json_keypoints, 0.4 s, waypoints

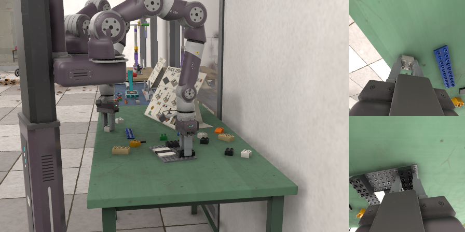R 334 -225 26, 0 0 -100, -14 -99 0, 31. L 214 294 20, 1 0 -100, 57 -82 0, 31. Base. Camera -386 -1476 480, 46 86 -22, 88 -47 0
{"right": {"points": [334.5, -225.0, 145.9, 337.7, -200.3, 25.8, 330.5, -250.5, 26.0]}, "left": {"points": [213.2, 293.9, 140.0, 228.1, 273.6, 19.9, 199.6, 315.2, 20.0]}, "base": [0.0, 0.0, 0.000]}

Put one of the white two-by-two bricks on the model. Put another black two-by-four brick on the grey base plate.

{"right": {"points": [334.3, -225.0, 141.3, 336.3, -205.0, 21.3, 330.5, -245.3, 21.4]}, "left": {"points": [214.2, 293.3, 152.1, 220.4, 285.6, 32.1, 209.1, 302.1, 32.1]}, "base": [0.1, 0.1, 0.000]}
